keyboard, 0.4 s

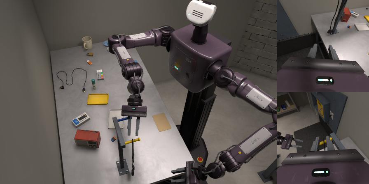R -18 884 566, -5 57 -82, -100 1 7, 23. L 181 1110 463, -81 58 10, 12 0 99, 39. Base. Camera 2103, 0 74 68, 100 -1 0

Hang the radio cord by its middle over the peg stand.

R> d46 r25 w50 z25
